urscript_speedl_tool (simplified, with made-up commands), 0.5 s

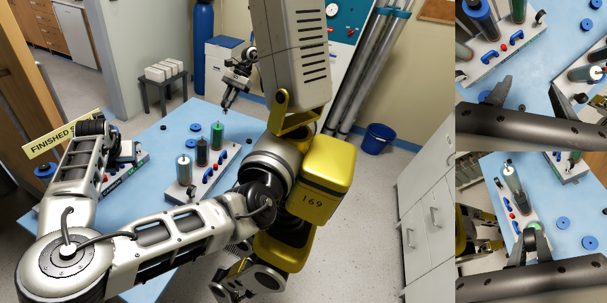R 31 468 826, -40 79 -47, -77 -1 64, 17. L -268 492 478, -9 88 47, 98 0 20, 67. Base. Camera 717, 5 66 75, 100 -8 0

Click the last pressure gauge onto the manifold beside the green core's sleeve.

right: speedl(in_tool([-0.093, -0.083, 0.054, 0.13, -0.01, -0.17]), a=5)
right: rq_move(255)
left: speedl(in_tool([0.000, 0.000, 0.000, 0.00, 0.00, 0.00]), a=5)
left: rq_move(100)
set_base([0.000, 0.000, 0.000])
